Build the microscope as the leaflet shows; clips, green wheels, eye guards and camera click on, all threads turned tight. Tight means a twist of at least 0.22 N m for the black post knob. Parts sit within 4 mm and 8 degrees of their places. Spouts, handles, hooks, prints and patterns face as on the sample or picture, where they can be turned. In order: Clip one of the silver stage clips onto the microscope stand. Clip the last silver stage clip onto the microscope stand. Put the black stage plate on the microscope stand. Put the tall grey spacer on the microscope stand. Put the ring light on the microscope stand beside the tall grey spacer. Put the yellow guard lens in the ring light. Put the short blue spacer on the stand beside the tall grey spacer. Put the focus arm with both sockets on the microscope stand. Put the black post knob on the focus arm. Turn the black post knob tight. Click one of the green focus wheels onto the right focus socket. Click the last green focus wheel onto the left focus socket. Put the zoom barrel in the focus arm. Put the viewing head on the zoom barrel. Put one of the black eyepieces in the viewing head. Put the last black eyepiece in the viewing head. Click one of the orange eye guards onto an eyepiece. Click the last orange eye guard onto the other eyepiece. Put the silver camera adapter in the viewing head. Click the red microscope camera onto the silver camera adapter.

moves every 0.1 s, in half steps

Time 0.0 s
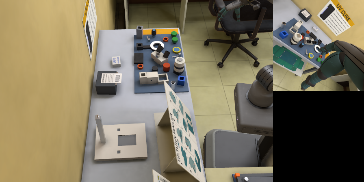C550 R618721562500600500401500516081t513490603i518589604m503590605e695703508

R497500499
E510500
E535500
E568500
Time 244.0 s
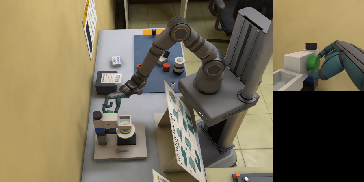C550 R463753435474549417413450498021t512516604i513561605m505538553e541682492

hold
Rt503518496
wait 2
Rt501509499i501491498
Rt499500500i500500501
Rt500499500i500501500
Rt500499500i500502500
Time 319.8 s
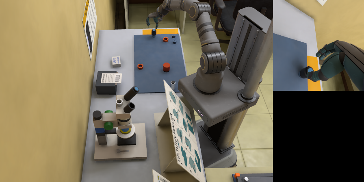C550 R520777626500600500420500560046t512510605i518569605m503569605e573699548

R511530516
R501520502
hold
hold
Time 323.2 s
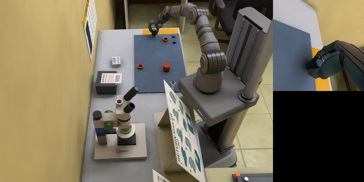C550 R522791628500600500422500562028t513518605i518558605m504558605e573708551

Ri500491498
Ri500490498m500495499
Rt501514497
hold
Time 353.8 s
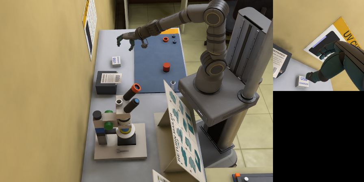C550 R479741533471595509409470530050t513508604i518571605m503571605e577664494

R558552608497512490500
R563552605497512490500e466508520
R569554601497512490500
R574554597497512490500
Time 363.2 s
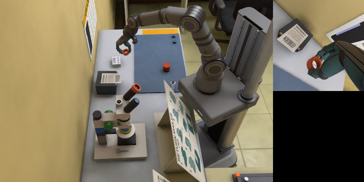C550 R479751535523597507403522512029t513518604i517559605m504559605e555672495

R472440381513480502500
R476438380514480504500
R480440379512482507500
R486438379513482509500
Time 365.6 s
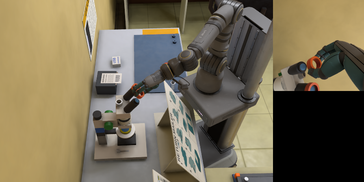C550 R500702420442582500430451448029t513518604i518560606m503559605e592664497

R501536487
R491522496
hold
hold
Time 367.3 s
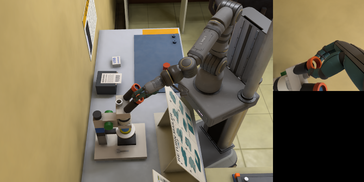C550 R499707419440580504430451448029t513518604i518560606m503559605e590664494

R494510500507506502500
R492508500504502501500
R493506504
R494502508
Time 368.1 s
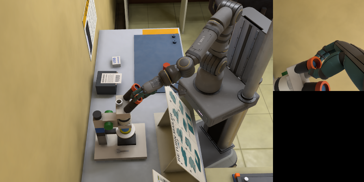C550 R498709420441581499431449448029t512518604i518560606m503559605e591664495

R494504502489492497500
R496506499
hold
hold
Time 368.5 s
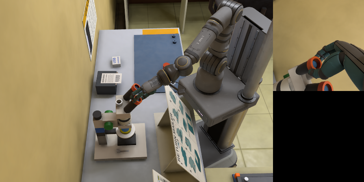C550 R497709419442581494432448448029t512518604i518560606m503559605e591664495

Rt502516496
hold
hold
R496504499t503522493i499485495m500492497
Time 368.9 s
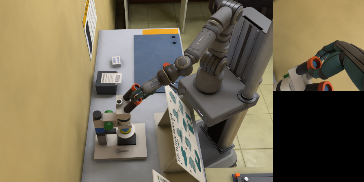C550 R497709419442581494432448448029t512518604i518560606m503559605e591664495

R492508500t503523493i499484495
R489510499t503525493i499482495m500490497
R489512499t503525492m500491497
R487516499
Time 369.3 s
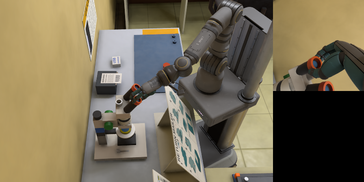C550 R497710419442581494432448448028t513519604i518559605m503558605e590664494

R486518502
R486518502501500498500
hold
hold
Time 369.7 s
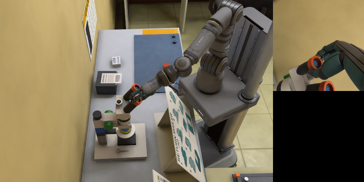C550 R497710419442581494432448448028t513519604i518560606m502558605e590664494

hold
R484520503t503528490i499479493m501490497
R482524501t503533487i499476491m501488496
Ri499475491
Rt504533486
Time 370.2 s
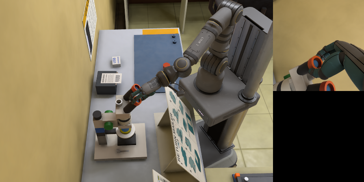C550 R497711419442581494433448448027t513520604i517560605m502558605e589664493

hold
hold
R488516503
R492510502
R494504502
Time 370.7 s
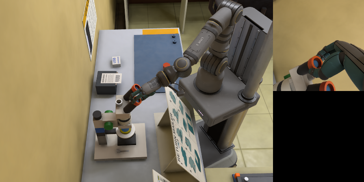C550 R497710419442581494432448448027t512519604i516560605m502558605e590664494

R498500501t503526491i501481494m501491497
R498500501t501509498i500493499m500497499
Rt500500499i500501500m500501500
Rt500499500i499502500
Rt500499500i499502500m500502500
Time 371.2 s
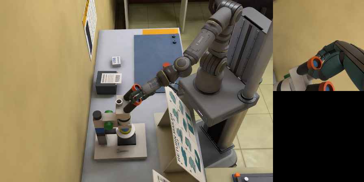C550 R497710419442582495432448448032t513517604i517562605m502560605e590664494

Rt500499500i499502500m500502500
Rt500495500i500505500m500506500
Rt500491500i501508500m501509500
Rt500493501i501505500m501507501
Rt500497501
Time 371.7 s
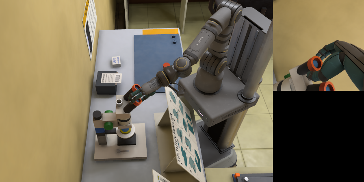C550 R497710419443582495432449448044t513511604i517568606m503567605e590664494

Ri501500500
hold
hold
R506486500
R516472504
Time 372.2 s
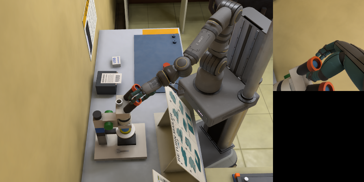C550 R497709419443582495432449448047t512510605i518569606m503569606e590664494

R512460513504504499500
R500456527507508496500
R477454550516516491500
R463456573523520487500t500502500i500498500m500498500
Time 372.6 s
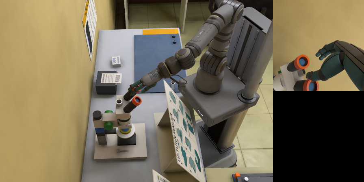C550 R497701425445583503427454450047t513510605i518569606m503569606e592664497

R456474592529524483500t501509499i500494499m500497499
R457496602530526481500t500502500i500498500m500498500
R460522605531526477500t501511498i500493499m500495499
R466540607530526475500t500497500i500502500m501500500
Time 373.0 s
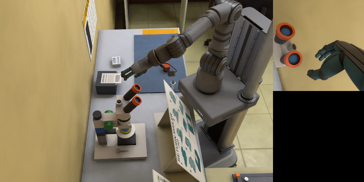C550 R491701441456587523416470454038t513515604i518565605m503566605e590664497

R475554607530524473500m500501500
R482566609527522469500
R492572609524520468500
R498574609522520467500
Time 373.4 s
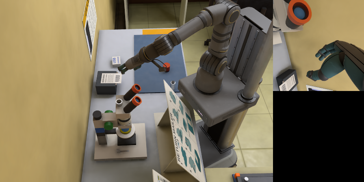C550 R488713464479587545407496464042t513512604i518566605m503567605e588664495

R508574606521520463500
R515574602518518461500
R524574597515516458500
R530572596511514457500
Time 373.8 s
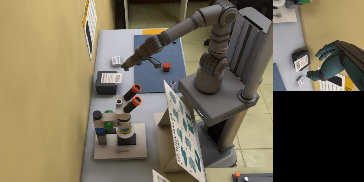C550 R492726483506583555406522476042t513512604i518566605m503567605e585664494

R537570591506514457500
R541568586502512456500
R548566580498512457500
R553564574494510456500
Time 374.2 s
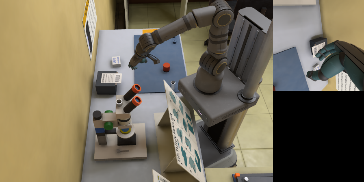C550 R501739498532578554414547483042t513512604i518566605m503567605e581664492

R557562567490510457500
R559560560486508458500
R561556553480508460500
R561554547476506461500
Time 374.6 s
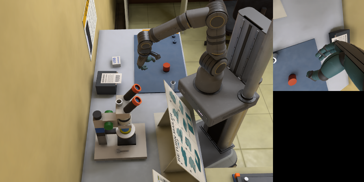C550 R513749508554571545428567481042t513512604i518566605m503567605e576664490

R559550539471506465500
R559548533468506470500
R558544527465506473500
R556542521462506478500
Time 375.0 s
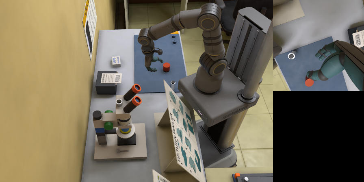C550 R523757513567567531439574471042t513512604i518566605m503567605e570666490

R550540515460506483500
R545536512457508487500
R540534509456508492500
R538530508455508496500
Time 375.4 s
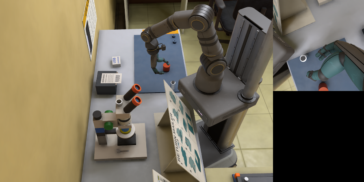C550 R533764515575566507444568453042t513512604i518566605m503567605e563668491

R535530505454508501500e456520519
R532528503455510503500
R527526500456510506500
R521522502457510510500
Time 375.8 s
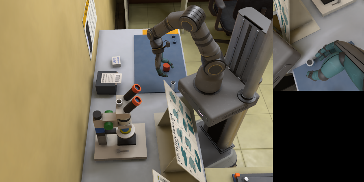C550 R538769515573567484440551439042t513512604i518567605m503567605e555672495

R517520501459512516500
R513520502462514519500
R509518502463516523500
R505516503466516526500
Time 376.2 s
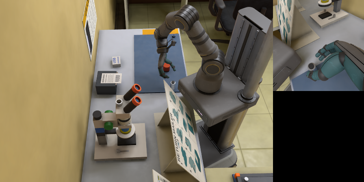C550 R540773515562569462429528435042t513512604i518567605m503567605e550676503

R502514506470516527500
R500512506475516528500
R500512506480516524500
R499514504485514521500
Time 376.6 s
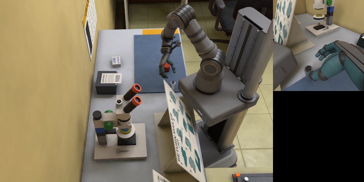C550 R540775515546570446420505440042t513512604i518567605m503567605e548680512

R501518498491508513500
R504522493
R504516493
hold
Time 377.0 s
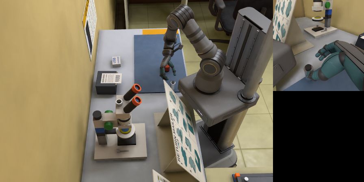C550 R541779514541571443419500442042t513512604i518567605m503567605e547683515

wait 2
R499500498
R499502498
R504516493
R509530487
R513542482
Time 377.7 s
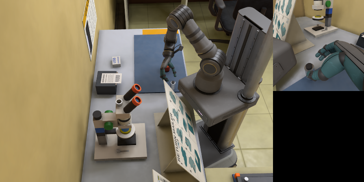C550 R541781513541571443419500442042t513512604i518567605m503567605e546684516

R513544480
R511538482
R507528488
R504516493
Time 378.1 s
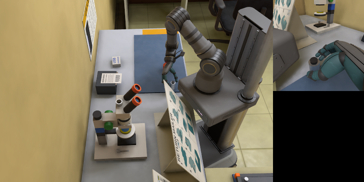C550 R544788510542571443419500442042t513512604i518567605m503567605e543688518

hold
hold
Rt500503500i500498500m500497500
Rt500505500i500495500m500495500
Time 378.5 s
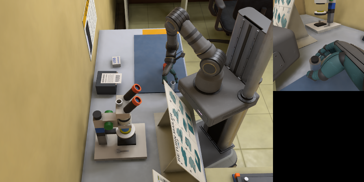C550 R544789510541571443419500442041t513513604i518566605m503566605e543688518

Rt500505500
Rt500505500i500496500m500495500
Rt500504500i500496500m500495500
Rt500504500i500496500m500495500
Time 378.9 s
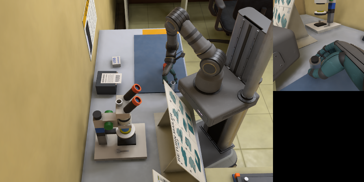C550 R544789510541571443419500442029t513518604i518560605m503559605e543688518

Rt500504500i500496500m500495500
Rt500504500i500496500m500495500
Rt499504500i500496500m500495500
Rt499499500i500496500m501500500
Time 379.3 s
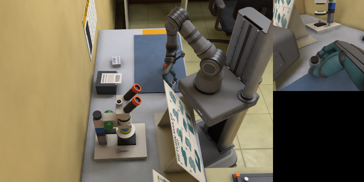C550 R544789510541571443419500442024t513520605i518556605m503556606e543688518

Rt500501499i500499500m500499499
Rt500509498i500497499m500497499
Rt501517496i500493498m500494498
Rt502521494i499489496m500492497
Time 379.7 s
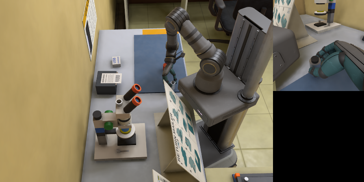C550 R544789510541571443419500442021t513522604i518555605m503556605e543688518

hold
Ri499488496
Ri500489497
hold
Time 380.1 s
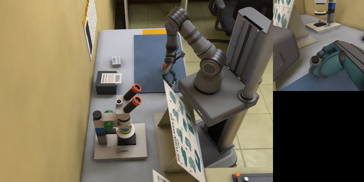C550 R544789510541571443419500442021t513522604i517555605m503555605e543688518

hold
hold
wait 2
R499500498
hold
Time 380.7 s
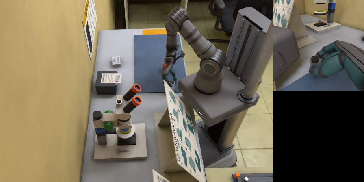C550 R544789510541571443419500442021t513522604i518555605m503555605e543688518

hold
R500482500
R496464499e511476480
R478444496
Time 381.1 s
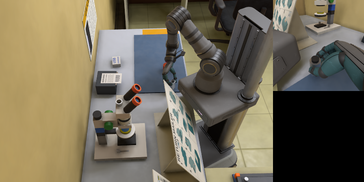C550 R544787510541571443419500442021t513522604i518555605m503555605e544686517

R454432492498502501500
R434420480
R426412467
R425406451501502502500
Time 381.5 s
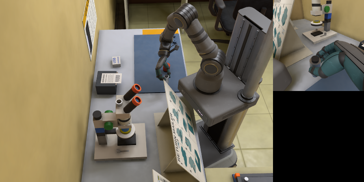C550 R534773507541571442418500442021t513522604i518555605m503555605e549678509

R428406444
R430406437
R431408434498502501500
R434408431498504501500
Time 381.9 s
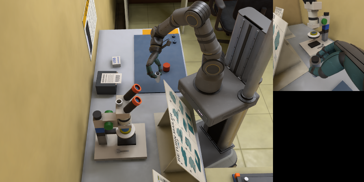C550 R520754495540571442418500443021t513522604i518555605m503555605e560670500

R436408431
R436408429
R437410427499502502500
R437412425
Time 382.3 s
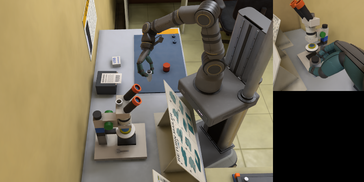C550 R508738482539571442417499444021t513522604i518555605m503555605e569666495

R439412424501504502500
R440412423
R442412421
R443412419498502501500
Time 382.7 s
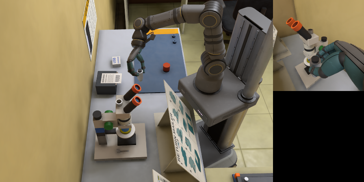C550 R498722468538572442416499445021t513522604i518555605m503555605e572665493

R445414416
R446416414499504502500
R450418412
R451422408
